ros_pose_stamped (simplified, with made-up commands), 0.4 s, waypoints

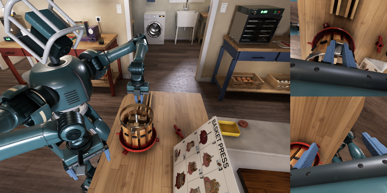R 385 -272 1003, 1 1 -100, -57 -82 -1, 106. L 386 130 983, 0 1 -100, 96 27 1, 17. Base. Camera 665 -440 1504, -31 73 -61, 93 38 -2
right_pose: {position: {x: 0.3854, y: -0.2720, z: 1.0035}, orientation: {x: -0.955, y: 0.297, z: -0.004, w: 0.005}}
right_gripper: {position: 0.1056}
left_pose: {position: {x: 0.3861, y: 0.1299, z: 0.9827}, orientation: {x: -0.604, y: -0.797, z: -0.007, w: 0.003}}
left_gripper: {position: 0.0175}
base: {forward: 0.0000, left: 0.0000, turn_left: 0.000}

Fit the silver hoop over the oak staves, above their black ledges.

right_pose: {position: {x: 0.3849, y: -0.2720, z: 1.0033}, orientation: {x: -0.955, y: 0.297, z: -0.004, w: 0.005}}
left_pose: {position: {x: 0.3861, y: 0.1290, z: 0.9807}, orientation: {x: -0.604, y: -0.797, z: -0.004, w: 0.001}}
left_gripper: {position: 0.0068}
base: {forward: -0.0002, left: 0.0000, turn_left: 0.000}
